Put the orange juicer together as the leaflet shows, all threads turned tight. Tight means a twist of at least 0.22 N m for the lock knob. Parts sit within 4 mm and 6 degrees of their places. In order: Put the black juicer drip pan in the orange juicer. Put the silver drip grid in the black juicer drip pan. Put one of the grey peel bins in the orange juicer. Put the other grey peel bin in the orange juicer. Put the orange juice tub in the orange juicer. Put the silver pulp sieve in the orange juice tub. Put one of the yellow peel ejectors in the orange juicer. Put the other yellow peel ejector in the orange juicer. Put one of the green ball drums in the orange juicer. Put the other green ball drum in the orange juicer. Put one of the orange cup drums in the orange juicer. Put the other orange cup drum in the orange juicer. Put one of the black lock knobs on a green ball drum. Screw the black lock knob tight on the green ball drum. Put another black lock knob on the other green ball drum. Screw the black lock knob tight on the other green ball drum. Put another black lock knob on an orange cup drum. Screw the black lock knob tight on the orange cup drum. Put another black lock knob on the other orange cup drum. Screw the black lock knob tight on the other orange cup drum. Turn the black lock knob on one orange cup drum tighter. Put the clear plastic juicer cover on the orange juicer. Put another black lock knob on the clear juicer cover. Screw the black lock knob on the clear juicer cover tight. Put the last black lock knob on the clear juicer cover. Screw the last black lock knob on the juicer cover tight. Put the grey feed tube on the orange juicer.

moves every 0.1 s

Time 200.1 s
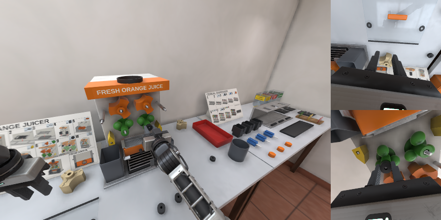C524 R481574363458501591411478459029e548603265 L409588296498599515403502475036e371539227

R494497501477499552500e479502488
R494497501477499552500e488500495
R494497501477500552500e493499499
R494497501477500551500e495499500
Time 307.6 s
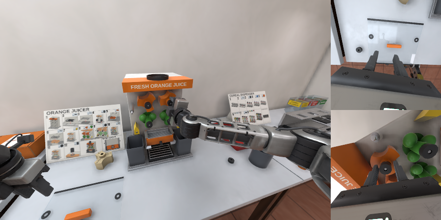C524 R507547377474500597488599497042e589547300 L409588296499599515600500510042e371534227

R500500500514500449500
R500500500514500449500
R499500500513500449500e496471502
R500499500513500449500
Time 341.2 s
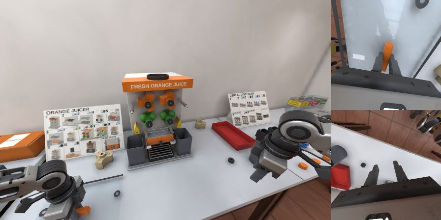C524 R578588313499599515431510428042e627550253 L421626300500600500475500597018e377540251

L518456511511500503500
L527459517516500505500
L533463520521500506500
L538469523522500506500e513493529
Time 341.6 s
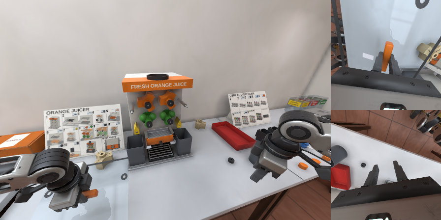C524 R578588313499599515431510428042e627550253 L430609305494598519476480595018e378537254

L541473525522500505500e522494539
L542474527522500505500e528497543
L541473526522500505500e533496543
L538468524523500506500
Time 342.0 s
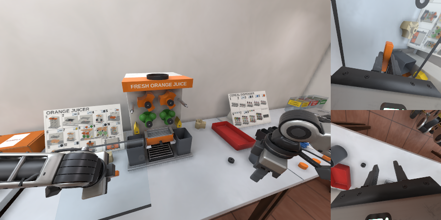C524 R578587313499599515431510428042e627550253 L449596318485583554479444580018e389535272

L536463522524501506500
L536463522523501506500
L538466523522500505500
L540472525521500505500
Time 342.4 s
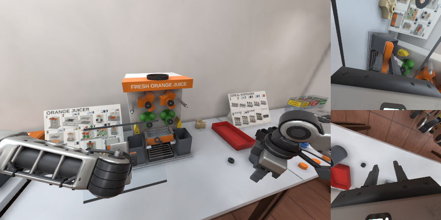C524 R578588313499599515431510428042e627550253 L465581328478558578485419556018e407532287

L542478526519500505500e550497524
Re500500500 L541481527518500505500e551496519
L540480527518500505500e550497514
Re500496499 L537478525520500505500e546497510
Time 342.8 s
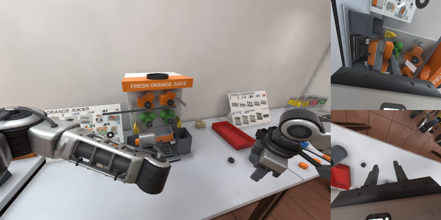C524 R578587313499599515431510428042e627550254 L483571339474533591492406532018e429530296

L534478524520501505500e543498506
L528478525519501505500
L523481526516500505500
L515484525510500503500
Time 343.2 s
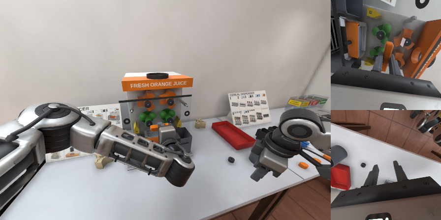C524 R578587313499599515431510428042e627550254 L496562350473505596499400505018e445529297

L507490522505500501500
L501495514
L500498506
hold
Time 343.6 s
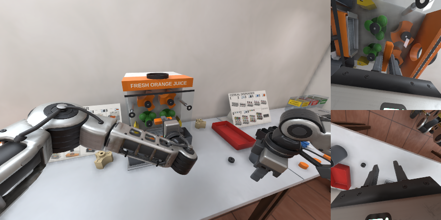C524 R578587313499599515431510428042e627550254 L498560356473501596499400501018e447530297

hold
hold
L499499500501500501500
hold
hold
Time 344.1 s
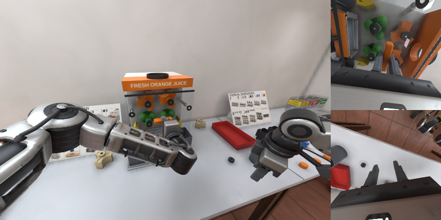C524 R578587313499599515431510428042e627550254 L498560356473500596500400500018e447529297

hold
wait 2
L498498506
L496498511
L496499512
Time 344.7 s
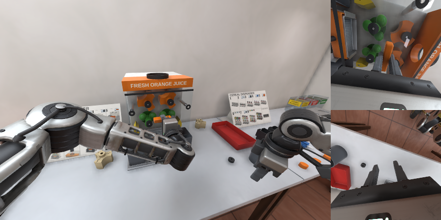C524 R578587313499599515431510428042e627550254 L497559359473500596500400500018e446529297

L497499510
L498499508500501500500
L497499508
L498499508
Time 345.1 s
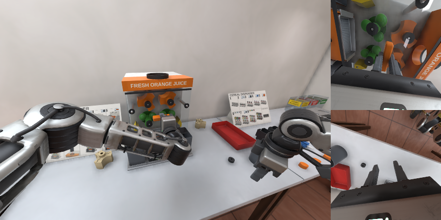C524 R578587313499599515431510428042e627550254 L496559363474501597500400501018e445530298

L498499507
L499499504
hold
hold
L500500500500500500526
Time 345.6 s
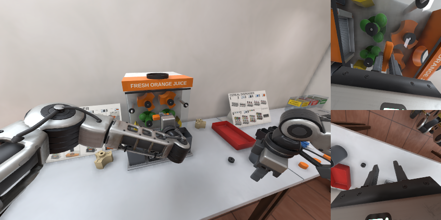C524 R578587313499599515431510428042e627550254 L495559365474500596500400500018e445530298

hold
hold
hold
L502501494
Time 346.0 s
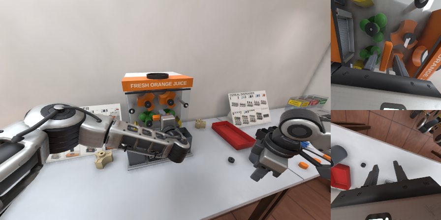C524 R578587313499599515431510428042e627550254 L495559365474500596500400500044e445530298

L505500483
L508501470499500499500e504498500
L508502461499500496500e503499500
L501505462497499488500e497503500
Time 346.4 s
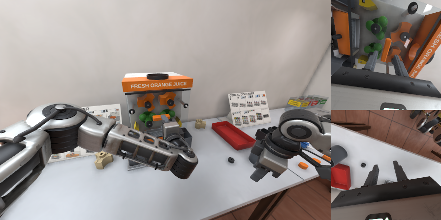C524 R578587313499599515431510428042e627550254 L498560351474503597495400502044e446530298

L490511469493498477500e481513500
Re500499500 L480514477490496470500e468519499
L474516482489494467500e463523497
L468518483489492467500e459524493
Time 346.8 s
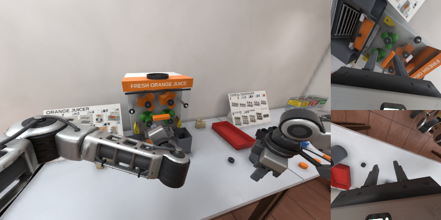C524 R578587313499599515431510428042e627550254 L490566341475528593453413514044e435537297

L461521483490490468500e452526488
L455522483490489470500e449525482
R500499500 L453523482490488472500e447524476
L451523481490487474500e449520470
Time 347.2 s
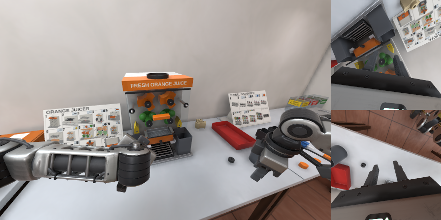C524 R578586313499599515431510428042e627550254 L470575333478552582418445513044e413547289

L451523481490486476500
L451523481490485477500
L452522480490484479500
L452522479490483480500
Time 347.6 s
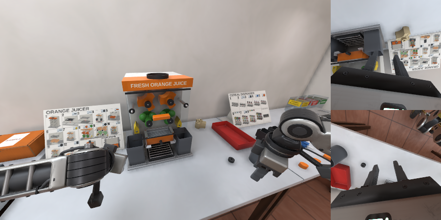C524 R578586313499599515431510428042e627550254 L449585325481570569403476498044e392554272

L452521478490483481500e461495449
L452521476489483482500
L453520475489482484500
L453520474489481485500
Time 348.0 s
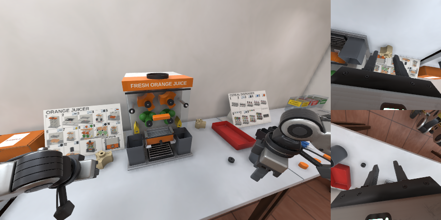C524 R578586313499599515431510428042e627550254 L429594314486584552403500474044e377550249

L453519473489480486500
L454519471489479486500
L455519471488479487500
L455519471488479489500
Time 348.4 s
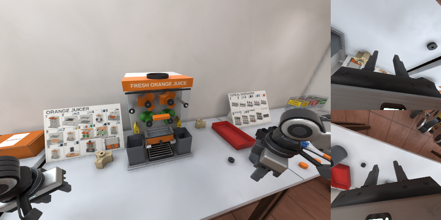C524 R578586313499599515431510428042e627550254 L412601303490593535415511448044e371542228

L455520470488478490500
L456522469487477491500
L457522470486477491500
L458523471486478493500
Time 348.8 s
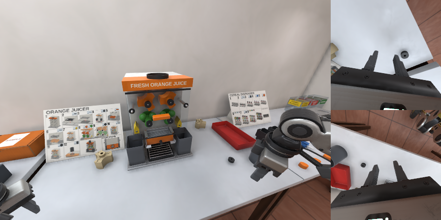C524 R578586313499599515431510428042e627550254 L390612289497599512443508418044e371535217

L460522472488480495500
L466520477491485497500
L474518483495491499500
L484513490498496500500
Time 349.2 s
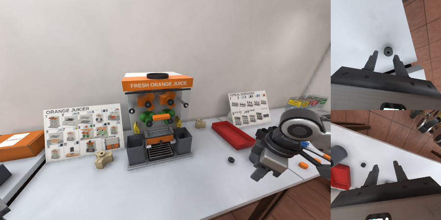C524 R578586313499599515431510428042e627550254 L377620280500600500460500408044e372533215

L493506495
hold
L500500500
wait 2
L501511499500502500500
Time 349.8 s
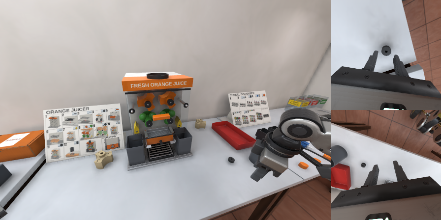C524 R578586313499599515431510428042e627550254 L376621279500600500460500408044e372533215

L501521499499503500500
L500524499
L499519500500501500500
L500511500
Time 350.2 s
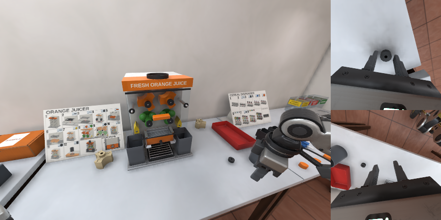C524 R578586313499599515431510428042e627550254 L376630279500600499458500409044e371536218

hold
hold
hold
L500500500500500500460
L500500500500500500460
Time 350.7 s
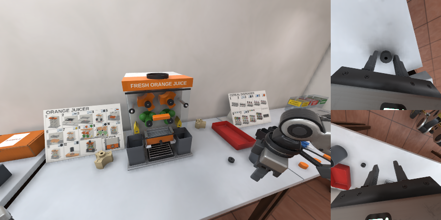C524 R578586313499599515431510428042e627550254 L376631279500600500458500409031e371537218

L500500500500500500460
L500500500500500500490
L500500500500500500490
L500500500500500500490
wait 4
L501483501501500500500
L503466503502500500500
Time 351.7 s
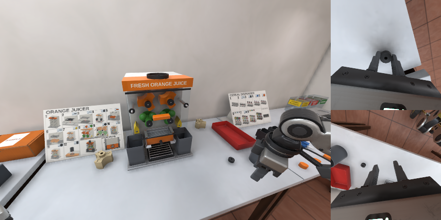C524 R578586313499599515431510428042e627550254 L377626279500600501458501409031e371535217

L510458511506498502500
L518461520511496503500
L526465529516495504500e500497490
L531468534519494504500
